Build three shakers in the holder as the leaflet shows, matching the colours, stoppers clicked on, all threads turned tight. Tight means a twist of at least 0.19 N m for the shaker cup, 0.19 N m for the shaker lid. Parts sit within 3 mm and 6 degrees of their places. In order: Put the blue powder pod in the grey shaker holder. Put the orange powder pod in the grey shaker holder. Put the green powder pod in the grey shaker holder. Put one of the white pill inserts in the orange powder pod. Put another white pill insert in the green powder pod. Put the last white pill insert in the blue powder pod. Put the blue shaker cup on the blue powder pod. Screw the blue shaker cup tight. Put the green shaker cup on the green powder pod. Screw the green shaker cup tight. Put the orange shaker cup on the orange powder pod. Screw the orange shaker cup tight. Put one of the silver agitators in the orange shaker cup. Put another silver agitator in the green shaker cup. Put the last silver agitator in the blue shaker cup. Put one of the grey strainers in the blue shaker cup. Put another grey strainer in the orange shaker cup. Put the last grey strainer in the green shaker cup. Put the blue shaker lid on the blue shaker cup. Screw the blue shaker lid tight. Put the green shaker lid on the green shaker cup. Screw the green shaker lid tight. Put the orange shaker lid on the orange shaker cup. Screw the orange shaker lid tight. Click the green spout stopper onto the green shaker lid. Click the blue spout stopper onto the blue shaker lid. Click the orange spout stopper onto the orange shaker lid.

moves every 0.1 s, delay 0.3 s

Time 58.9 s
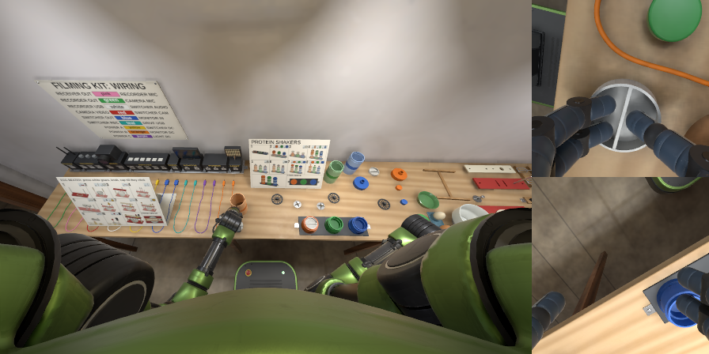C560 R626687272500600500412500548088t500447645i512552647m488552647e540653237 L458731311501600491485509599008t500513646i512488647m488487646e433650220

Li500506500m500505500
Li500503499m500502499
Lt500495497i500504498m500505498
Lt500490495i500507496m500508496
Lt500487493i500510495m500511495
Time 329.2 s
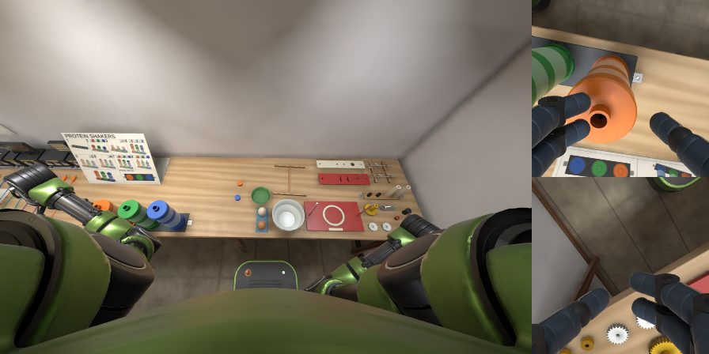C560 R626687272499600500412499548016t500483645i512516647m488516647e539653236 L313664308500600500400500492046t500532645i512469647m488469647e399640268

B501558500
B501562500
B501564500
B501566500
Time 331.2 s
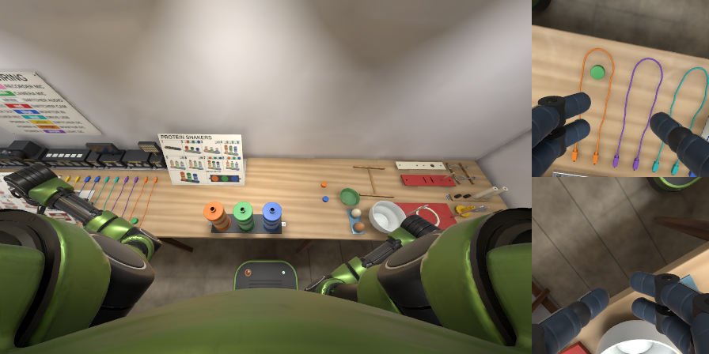C560 R627687272500600500412500548016t500483645i512516647m488516647e541653236 L314664308500600500400500492046t500532645i512469647m488469647e401640268

B500515500
B501509500
hold
hold
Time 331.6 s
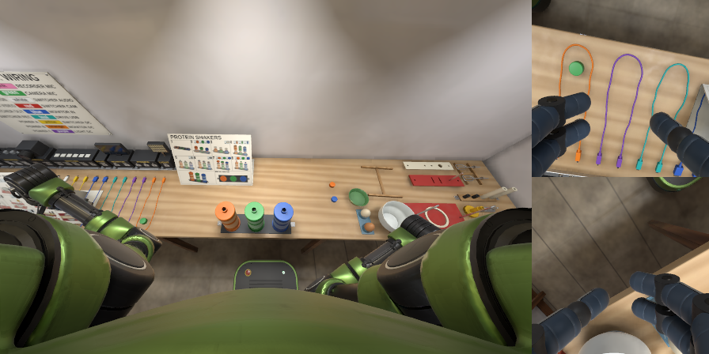C560 R627687272500600500412500548016t500483645i512516647m488516647e541653236 L314664308500600500400500492046t500532645i512469647m488469647e401640268

hold
hold
hold
hold
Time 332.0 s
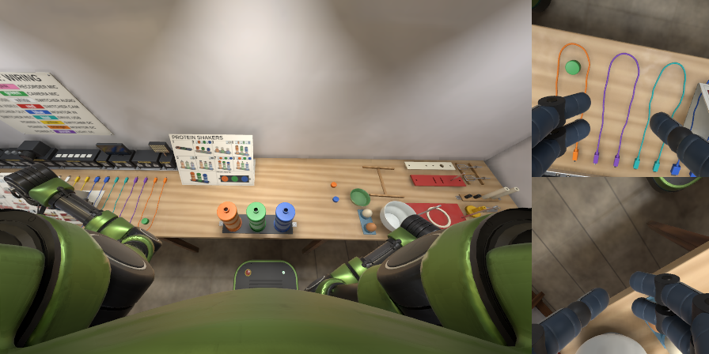C560 R626687272500600500412499548016t500483645i512516647m488516647e540653236 L313664308500600500400500492046t500532645i512469647m488469647e399640268

hold
hold
hold
hold
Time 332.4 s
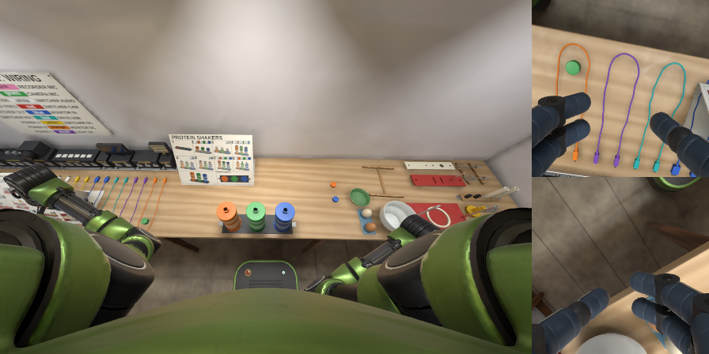C560 R626687272500600500412500548016t500483645i512516647m488516647e540653236 L313664308500600500400500492046t500532645i512469647m488469647e400640268

hold
hold
L506508500500502500500
L512519501500503500500
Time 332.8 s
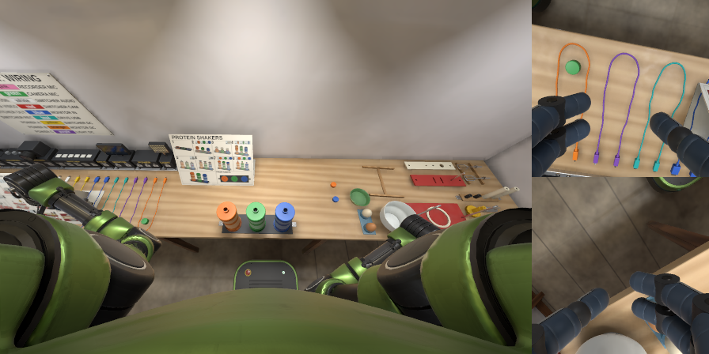C560 R626687272500600500412499548016t500483645i512516647m488516647e540653236 L313664308500600500400500492046t500532645i512469647m488469647e399640268

L521534503500506500500
L527544504500507500500
L531552505500509500500
L532555506501509500500
L533557506501510500500
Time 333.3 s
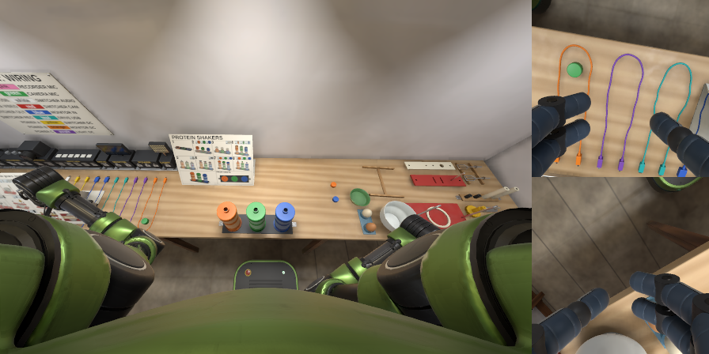C560 R626687272500600500412500548016t500483645i512516647m488516647e540653236 L317670309500600500400500496046t500532645i512469647m488469647e405643266

L533557506501510500500
L533556505500510500500
L532554505500509500500
L528547504500508500500
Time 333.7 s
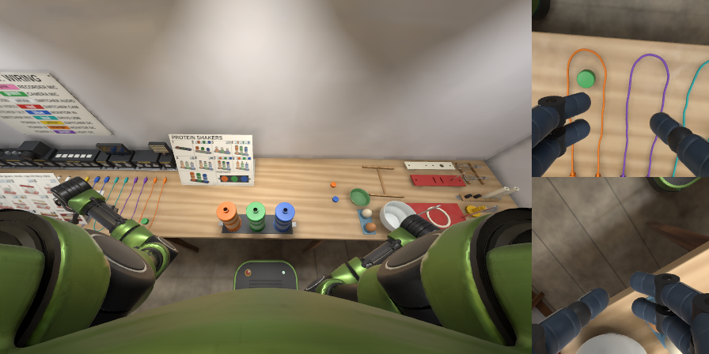C560 R626687272500600500412499548016t500483645i512516647m488516647e540653236 L327690311500600500400500507046t500532645i512469647m488469647e415648261

L522538503501506500500
L514524501501504500500
L508512500
hold
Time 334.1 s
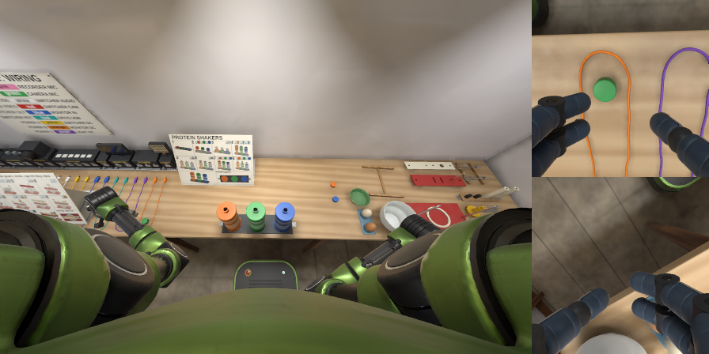C560 R626687272500600500412499548016t500483645i512516647m488516647e540653236 L335704313500600499401500515046t500532645i512469647m488469647e422650258

hold
hold
hold
hold
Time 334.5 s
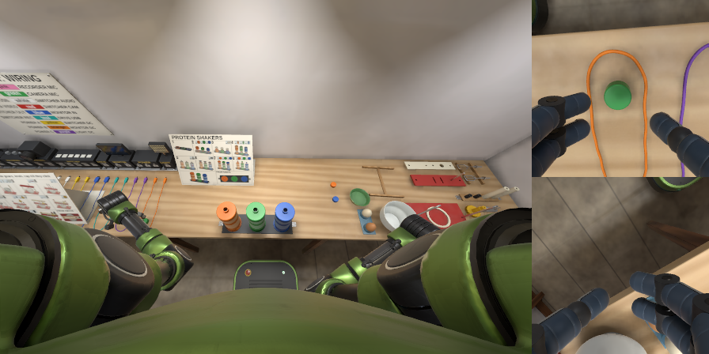C560 R626687272500600500412499548016t500483645i512516647m488516647e540653236 L338709313500600500402500518046t500532645i512469647m488469647e423651257

L500500499
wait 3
L500509501
L501519503500500501500
L501530504
L501536503
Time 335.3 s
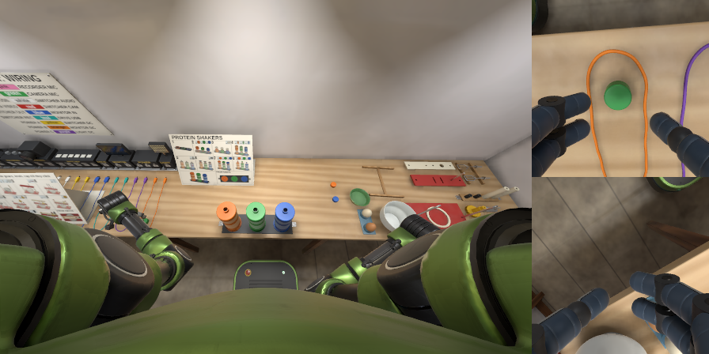C560 R626687272500600500412499548016t500483645i512516647m488516647e540653236 L338709313500600500402500518046t500532645i512469647m488469647e423651257

L501534501
L501528500t500496500i500505499m500504500
L501518499t500488500i500513499m500512500
L500510499m500512500
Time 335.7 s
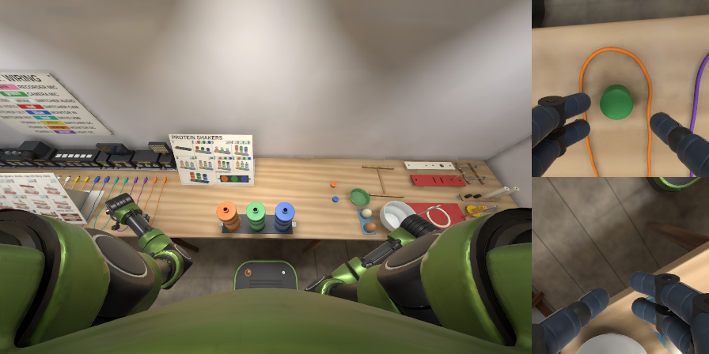C560 R626687272500600500412499548016t500483645i512516647m488516647e540653236 L338719315500600500402500518046t500532645i512469647m488469647e422650258

Lt500488500i500512500m500512500
L500501499t500497499i500502500m500503499
Lt500485494i500510496m500511496
Lt500473486i500520491m500521491
